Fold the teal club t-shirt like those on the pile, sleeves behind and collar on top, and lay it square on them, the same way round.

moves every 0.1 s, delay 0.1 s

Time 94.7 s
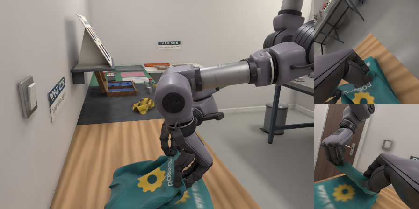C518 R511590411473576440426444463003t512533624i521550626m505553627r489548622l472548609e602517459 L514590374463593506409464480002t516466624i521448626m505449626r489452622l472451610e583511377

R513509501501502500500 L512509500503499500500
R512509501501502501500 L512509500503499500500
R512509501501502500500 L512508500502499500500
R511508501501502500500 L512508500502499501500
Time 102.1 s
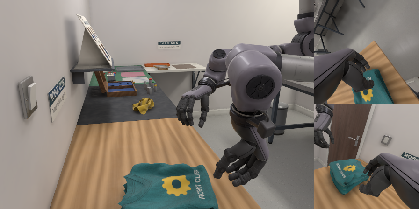C518 R529575438493589455421468448034t515522624i523571625m505571625r487572622l467572609e627518467 L535575361445583507420450467035t515478624i523428625m505428625r487428622l467428609e617519368

R497489509502497496500 L495490493500499502500
R497490507502498496500 L495491493500499502500
R498492506501498497500 L496492493499500502500
R499494505501498498500 L497494495
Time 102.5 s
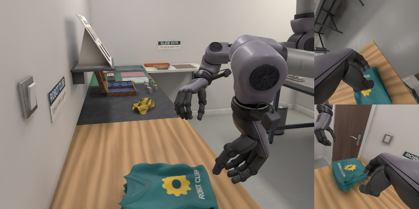C518 R528571441499591458421473444034t515522624i523571625m505571625r487572622l467572609e624518469 L533571358443582506421448467035t515478624i523428625m505428625r487428622l467428609e617519366

hold
hold
hold
hold
hold
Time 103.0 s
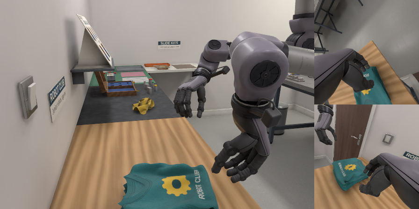C518 R528570442501591458422474443034t515522624i523571625m505571625r487572622l467572609e624518469 L533570357443582506421448467035t515478624i523428625m505428625r487428622l467428609e617519365

Ri500501500
Rt515505501i501511501m500505502r500501500
Rt540526493i503533497m500522504r499512502l499504500
Rt551546477i505553486m500556496r497533501l496517498
Rt536561461i506557474m500570479r494559486l493533490
Rt506558456i504539475m500556474r494557476l491540481
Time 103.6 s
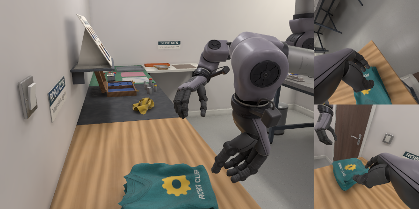C518 R528570442501591458422474443044t563553612i527614619m505610628r485594624l464583609e624518469 L533570357443582506421448467035t515478624i523428625m505428625r487428622l467428609e617519365

Rt488539471i502518485r497534480l493531480
Rt488518487i501506493m500510490r499512490l496516487
Rt496504497i500503497r499507493l498507493
Rt495503498l499503496 L500500500500499500500
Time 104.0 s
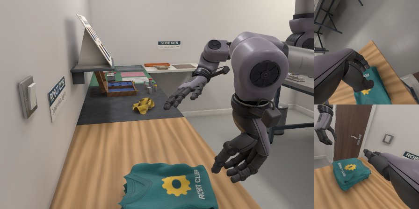C518 R528570442501591458422474444031t560601576i530642598m505652603r480640602l456619588e624518469 L533570357443582506421448467035t515478624i523428625m505428625r487428622l467428609e617519365

R498500498500499501500 L501498499501497499500
R497500497500498501500l500501499 L501496498501494498500
R497500496500498502500t498501500 L501494497501492498500
R497500496500498502500 L501494497501492497500
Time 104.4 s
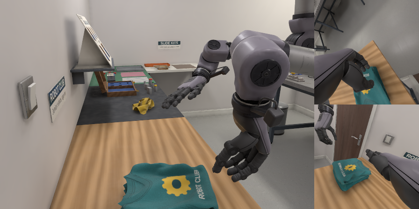C518 R527570441500591458423474442030t556603574i530643597m505653602r480645597l456622585e623518469 L533570357444583504422449463035t515478624i523428625m505428625r487428622l467428609e617519364

R497501495499498502500 L502494497501491497500
R496500495499497502500 L501493496501490497500
R496500495500497502500 L501493497501489497500
R496501495500497502500 L501492497501489496500
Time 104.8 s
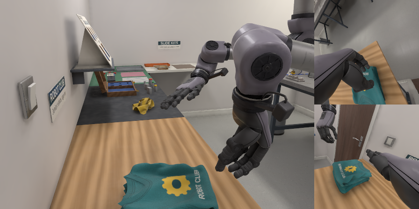C518 R526570439499591458426471440029t555604574i530643597m505653602r480645597l456622585e621519468 L534567355447585497427453451035t515478624i523428625m505428625r487428622l467428609e617519362

R495501494500497502500 L501492496501489496500
R495500494500497503500 L502491496502488496500
R495500493499497503500 L502491496502487496500
R495501493499497503500 L502491496502487496500
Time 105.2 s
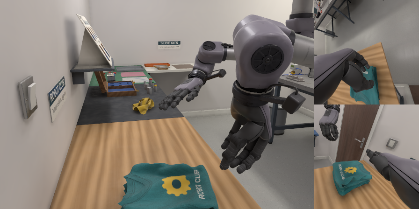C518 R524571437498591458429469437029t555604574i530643597m505653602r480645597l456622585e619519467 L535564353452588491433457439035t515478624i523428625m505428625r487428622l467428609e616519359

R494500494500496503500 L501491496502486496500
R494500493500496503500 L501490495501486495500
R494501493500496503500 L501490496501486495500
R494501493500496503500 L502490496502485495500
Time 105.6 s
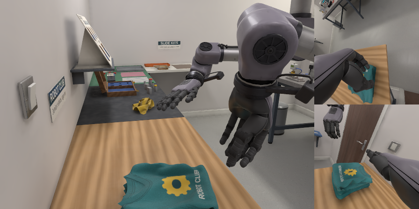C518 R521571434496590457435465433029t555604574i530643597m505653602r480645597l456622585e615519466 L536559351462591483446463425035t515478624i523428625m505428625r487428622l467428609e615519354

R495501492499496503500 L502490495502484495500
R494501492499496503500 L502490495502484495500
R493501493500496503500 L502490496502484495500
R494500492500496503500 L502489496502485495500
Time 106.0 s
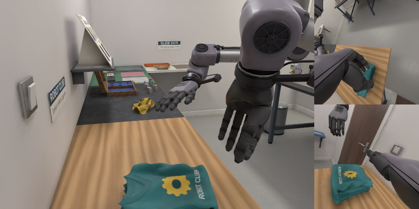C518 R519571431495590456440462430029t555604574i530643597m505653602r480645597l456622585e612519465 L537556349471593479460468414035t515478624i523428625m505428625r487428622l467428609e615518350

R494500492499496504500 L502489495502484495500
R494501493499496504500 L501489495503483495500
R494501493500496503500 L501490496504483495500
R494500492500496503500 L502490496505483496500
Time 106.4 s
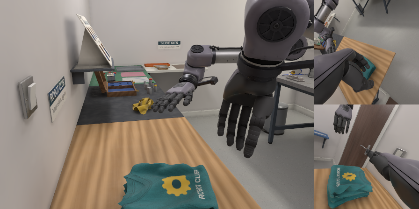C518 R516572428493589455446458427029t555604574i530643597m505653602r480645597l456622585e608518464 L538551347483596476480473406035t515478624i523428625m505428625r487428622l467428609e615517342

R493501492500496503500 L502490495506482497500
R494501492499496503500 L503489495507481498500
R494501492499496504500 L502490495508482498500
R494501493500496504500 L502490496508482498500
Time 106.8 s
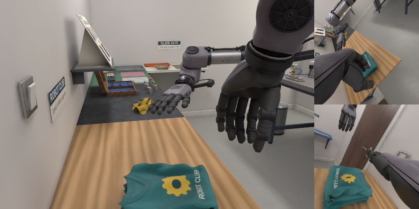C518 R514572424492588454453456424029t555604574i530643597m505653602r480645597l456622585e604518463 L539547346494598481504481402035t515478624i523428625m505428625r487428622l467428609e618512329

R494501492500496503500 L502491495507482498500
R493500492500496503500 L502491495507482499500
R494501493500496503500 L503491496507483499500
R495500493500496503500 L503491496507484499500
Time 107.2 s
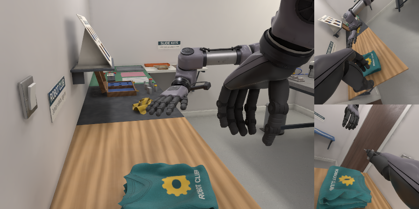C518 R511572421490588453460453421029t555604574i530643597m505653602r480645597l456622585e599517462 L540543344500600490530491405035t515478624i523428625m505428625r487428622l467428609e624503313

R495500494500496503500 L502492496507484499500
R495501494499497503500 L502492496507484498500
R494501494499497503500 L502492497506485498500
R495501494500497502500 L502493497506485499500
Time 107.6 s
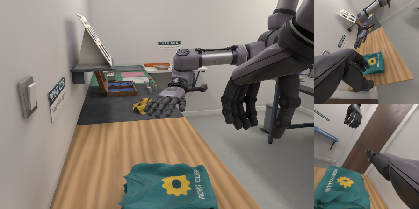C518 R509573418488587452467451420029t555604574i530643597m505653602r480645597l456622585e594516461 L542539343504600502553500415035t515478624i523428625m505428625r487428622l467428609e629488297

R495500494500497502500 L502493497506486499500
R496501495500497502500 L502494497505487499500
R496501495500497502500 L502494497505488499500
R496500495500497503500 L502494498505488499500
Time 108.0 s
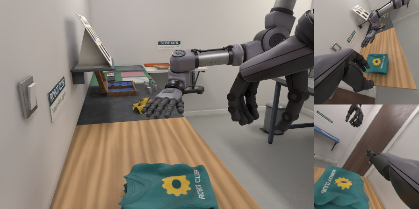C518 R507573416488586451471450418029t555604574i530643597m505653602r480645597l456622585e592515461 L542536342504599509567504426035t515478624i523428625m505428625r487428622l467428609e631478290

R497500495 L501495497504489499500
R497500497500498502500 L501496498504490499500
R496500497500498502500 L501496498503491499500
R496500496500498501500 L501496498503492499500
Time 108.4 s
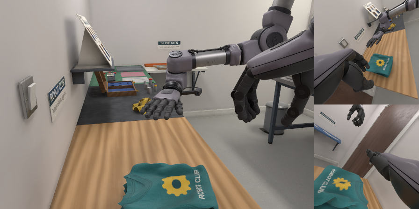C518 R505573414487586451477449417029t555604574i530643597m505653602r480645597l456622585e588514460 L543533341503598517579508440035t515478624i523428625m505428625r487428622l467428609e629462282

L501498500502495500500
R500500499 L501499500
hold
hold
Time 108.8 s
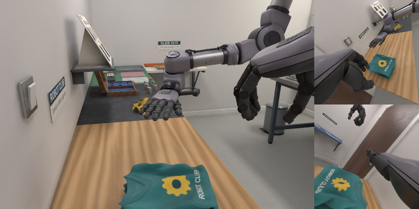C518 R505573413487586451478449417029t555604574i530643597m505653602r480645597l456622585e587513460 L543532341502598519583509445035t515478624i523428625m505428625r487428622l467428609e627457280

hold
hold
R500502500 L500502500e501504501
R500507500e499506501 L500507500e501509501
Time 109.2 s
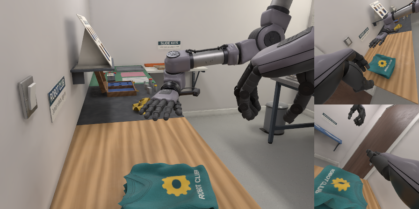C518 R504573413487586450478449417029t555604574i530643597m505653602r480645597l456622585e587513460 L543533341502598519583509445035t515478624i523428625m505428625r487428622l467428609e628457280

R500513500e499513501 L500513500e500514500
R500520500e499518501 L500520500e503525503
R500525500500500501500e498520502 L500525501e510540508
R500526501e498521502 L500526501e509540508
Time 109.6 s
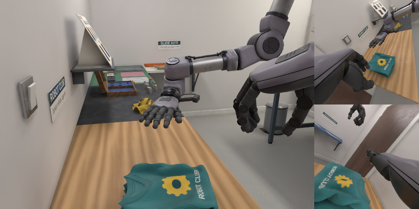C518 R504581413487586450478449417029t555604574i530643597m505653602r480645597l456622585e587520460 L543541341502598519583509445035t515478624i523428625m505428625r487428622l467428609e630468282

R500524501e498521501 L499524501e505533505
R499521499e499521501 L499522499e501524501
R500520500e500521500 L500521500e500521500
R501521500e500521500 L500521500e499520499
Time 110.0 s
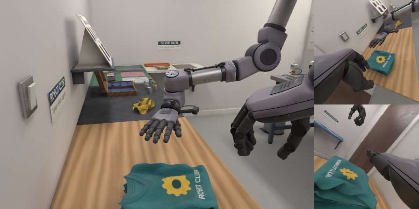C518 R504590413486586450478449417029t555604574i530643597m505653602r480645597l456622585e586527460 L543549341502598519583509445035t515478624i523428625m505428625r487428622l467428609e631478283

R501521500e500522500 L500521500e499520499
R500522500e499522500 L500522500e500521500
R500521500e499522500 L500521500e499521499
R500520500e500521500 L500520501e499520500
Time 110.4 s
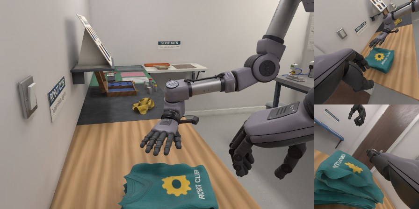C518 R504599413486586450478449417029t555604574i530643597m505653602r480645597l456622585e586536460 L543558341502598519583509445035t515478624i523428625m505428625r487428622l467428609e631487283

R500521500e500521500 L500521500e499520499
R500519500e501522500 L500519500e495512495
R500512500e503520499 L500513500e487495489
R500504499
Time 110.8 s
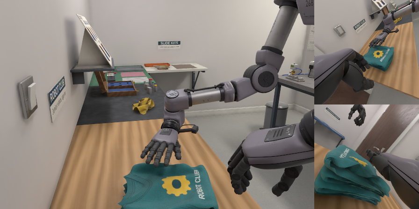C518 R504607413486586450478449417029t555604574i530643597m505653602r480645597l456622585e587545460 L543566341502598519583509445035t515478624i523428625m505428625r487428622l467428609e630494282

hold
hold
hold
hold
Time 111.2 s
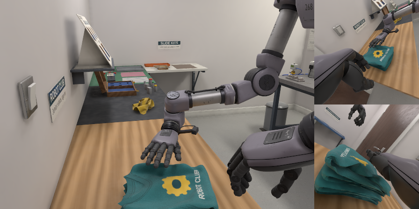C518 R504607413486586450478449417029t555604574i530643597m505653602r480645597l456622585e587548460 L543567341502598519583509445035t515478624i523428625m505428625r487428622l467428609e628492280

R500503500
R500506500
R500507500
R501507501
R501509501
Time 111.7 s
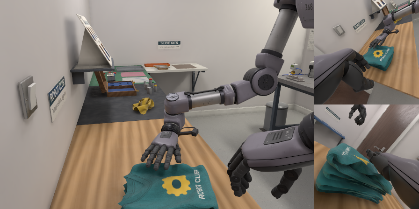C518 R504609413486586450478449417029t555604574i530643597m505653602r480645597l456622585e587547460 L543567341502598519583509445035t515478624i523428625m505428625r487428622l467428609e628492280

R501510501499500499500
R501510501
R501510501500500500500
R501510501
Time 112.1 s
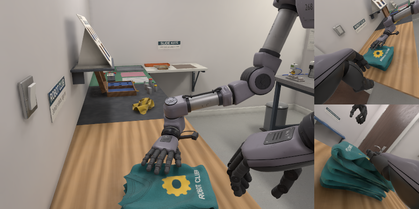C518 R505613413487585450478448418029t555604574i530643597m505653602r480645597l456622585e584547461 L543567341502598519583509445035t515478624i523428625m505428625r487428622l467428609e628492280

R500509502
R500509504
R501509505
R500508505
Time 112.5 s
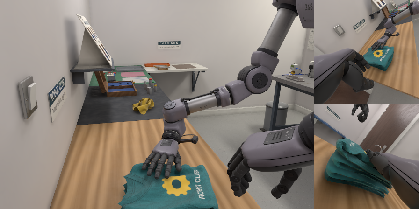C518 R505617414487585450478448417029t555604574i530643597m505653602r480645597l456622585e581546463 L543567341502598519583509445035t515478624i523428625m505428625r487428622l467428609e628492280

R500506505
R500505505
R501505505
R500503503
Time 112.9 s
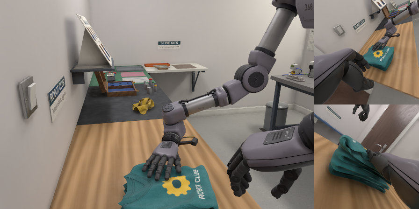C518 R505619416487585450478448417029t555604574i530643597m505653602r480645597l456622585e580545464 L543567341502598519583509445035t515478624i523428625m505428625r487428622l467428609e628492280

hold
hold
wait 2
R500501500
R500503500
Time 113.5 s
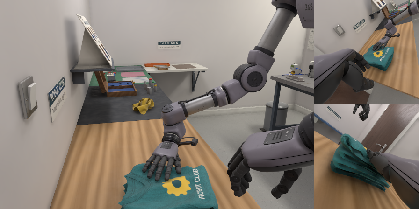C518 R505620417487586450478448417029t555604574i530643597m505653602r480645597l456622585e579545465 L543567341502598519583509445035t515478624i523428625m505428625r487428622l467428609e628492280

R500504501t501500500
R500504502
R500504502
R500503502t500500501
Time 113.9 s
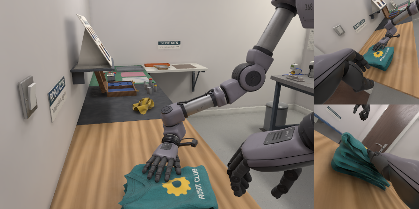C518 R505621417487585450478448417029t556604574i530644597m505653602r480645597l456622585e578545465 L543567341502598519583509445035t515478624i523428625m505428625r487428622l467428609e628492280

R500503502t501499501
Rt502499501
R500502500t501500500
R500503500t501500500i500499501r500499500
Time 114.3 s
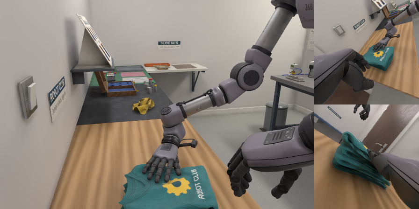C518 R505622418487585450478448418030t556603575i530644596m505653601r480645597l456622585e577544466 L543567341502598519583509445035t515478624i523428625m505428625r487428622l467428609e628492280

hold
R501503501t502499500
Rt500500499
R501503501t500500499m500500501r500500501
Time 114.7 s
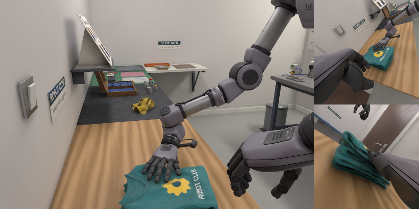C518 R505623418487585449478448418030t557604575i530644597m505653601r480644597l456622585e576544466 L543567341502598519583509445035t515478624i523428625m505428625r487428622l467428609e628492280

Rt499500500i500499501l500499500
hold
R501503500
Rm500499501
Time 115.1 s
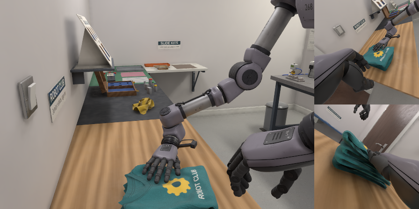C518 R505623418487585449478448418030t555604574i530643597m505654602r480645597l456622585e575544466 L543567341502598519583509445035t515478624i523428625m505428625r487428622l467428609e628492280

Rt501500501l500500501
hold
hold
Rt501500500
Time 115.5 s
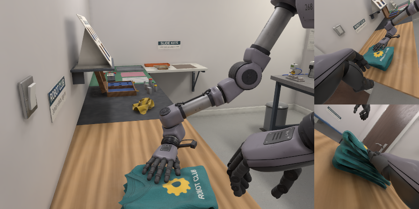C518 R505623417487585449478447418030t555604575i530643597m505653602r480645597l456622585e575543466 L543567341502598519583509445035t515478624i523428625m505428625r487428622l467428609e628492280

R501502501i500498501
R501497501r500499501
R501493502t501499500i500499501
R501489502i500499502
R500486503501500500500t501500500i500501500r500500499
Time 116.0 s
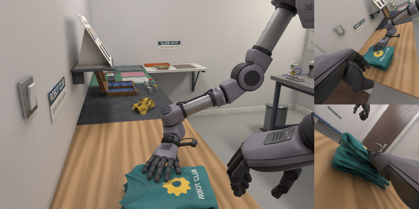C518 R505621418487585450478448417029t556604574i530642597m505653602r480644598l456622586e579545466 L543567341502598519583509445035t515478624i523428625m505428625r487428622l467428609e628492280

R501485504502501500500t499500500r500501499
R501485506t499501500
R501484508501501500500m500500499l500500499
R500483511501501500500
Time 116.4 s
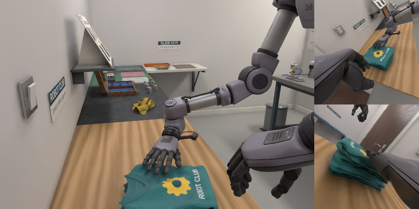C518 R505615420487586452477450417029t556604574i530643597m505653602r480645597l456622586e585548465 L543567341502598519583509444035t515478624i523428625m505428625r487428622l467428609e628492280

R501484513501502499500
R502485515502502499500
R502487516
R502487516502502500500l500500501
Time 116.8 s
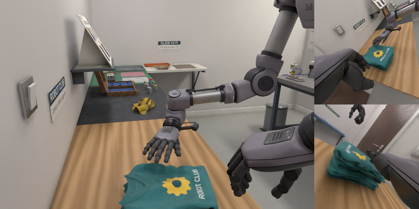C518 R506608425486588454475452416029t556604574i530643597m505653602r480645597l456622585e590550467 L543567341502598519583509444035t515478624i523428625m505428625r487428622l467428609e628492280

R503488516501503499500
R504489516501503499500
R504490517502502499500
R504490517502502500500
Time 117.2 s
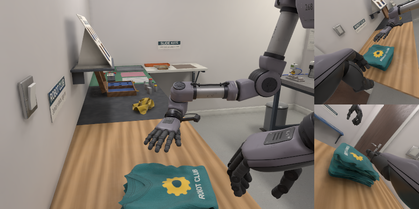C518 R507603432485589456471454416029t556604574i530643597m505653601r480645597l456622586e595551471 L543567341502598519583509445035t515478624i523428625m505428625r487428622l467428609e628492280

R504491517501503500500l500500499
R504493516501503499500
R504494516502502499500
R504495515502502500500
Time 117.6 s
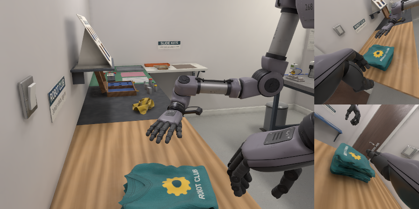C518 R508600439484590459468456416029t556604574i530643597m505653601r480645597l456621585e600552475 L543567341502598519583509445035t515478624i523428625m505428625r487428622l467428609e628492280

R504495514501502500500
R505497513l500500501
R503497511501501499500
R502498509
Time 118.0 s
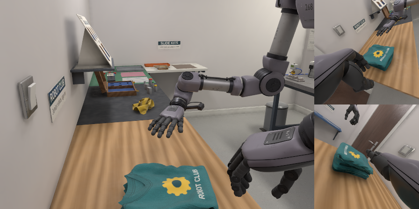C518 R510598445483590461466457416029t556604574i530643597m505653601r480645597l456622585e603552480 L543567341502598519583509445035t515478624i523428625m505428625r487428622l467428609e628492280

R501499504500501500500
hold
Rl500500499
R500500500
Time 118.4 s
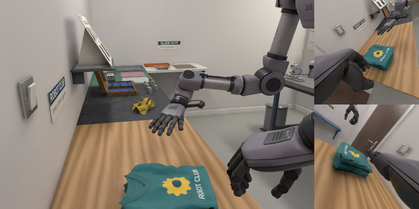C518 R511597448483591461464458416029t556604574i530643597m505653601r480645597l456622586e604552482 L543567341502598519583509445035t515478624i523428625m505428625r487428622l467428609e628492280

R501499501 Lt500503500i500497500m500497500r500497500l499497500
R503498504501501500500 Lt500506500i501494500m500493500r499493500l499494500
R504496506501502499500 Lt500510500i501491500m500490500r499490500l498491500
R505494508501502499500 Lt500511500i501489500m500489500r499489500l498491500
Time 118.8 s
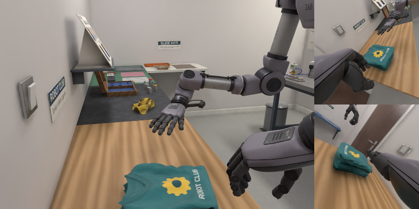C518 R511597448483591462464458416029t556604574i530643597m505653601r480645597l456622585e605552482 L543567341502598519583509445040t515480624i523426625m505426625r487425622l466425609e628492280

R506492509501502499500l500500501 Lt500512500i501489500m500489500r499489500l498492501
R507492510501503500500 Lt500511500i501489500m500489500r499489500l499493500
R508492510501503500500 Lt500512500i501489500m500489500r499489499l499493499
R509491511501503499500 Lt500511500i501489500m500489500r499489499l498491496
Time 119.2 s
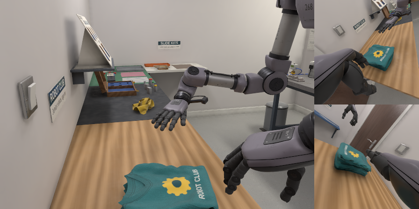C518 R514594452483592464461460417029t556604574i530643597m505653601r480645597l456622585e609552485 L543567341502598519583509445067t515494624i524412625m505412625r486412622l464413610e628492280

R509490512502503499500 Lt500511500m500489500r499490500l498492497
R509489513502503499500 Lt500511499i501493500m500489500r499493500l498490496
R510489513501504499500l500500499 Li500495500r499494500
R509490513501504499500 Li501494499r500495500l498493496
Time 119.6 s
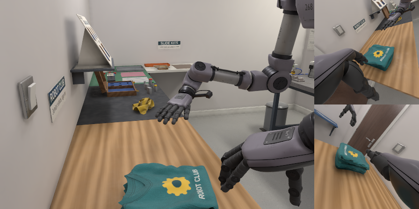C518 R517589457482593467456463418029t556604574i530643597m505653601r480645597l456622586e614552490 L543567341502598519583509445095t515509624i525400626m505398626r484399622l462405607e628492280

R509490513502503499500
R509490512502503499500 Ll499496498
R509490512501503499500
R509491512501503499500
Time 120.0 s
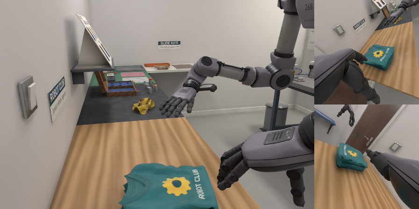C518 R522585463482594470451465420029t556604574i530643597m505653601r480645597l456622585e621549499 L543567341502598519583509445096t515512623i526394624m505394626r484394622l461400604e628492280

R507491511501503499500
R507492509501503500500
R506493508501502500500
R505494507501502499500l500500501
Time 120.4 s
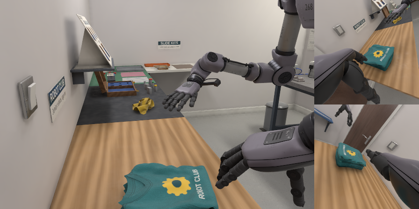C518 R524581467481594472448467422029t556604574i530643597m505653601r480645597l456622585e624547504 L543567341502598519583509445096t515512623i526394624m505394626r484394622l460398603e628492280

R504495505
R502498503
R501500501
hold
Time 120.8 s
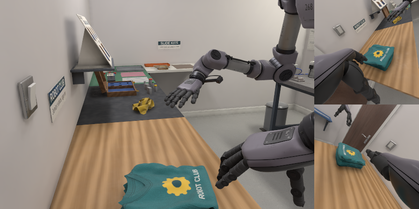C518 R526579470482595473446468422029t556604574i530643597m505653601r480645597l456622586e626545508 L543567341502598519583509445096t515512623i526394624m505394626r484394622l460398603e628492280

hold
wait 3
Rt504497501i500498502m500500501
Rt519480512i499489511m500493508r500497503
Rt521451531i497478520m500481516r501487512l501497504
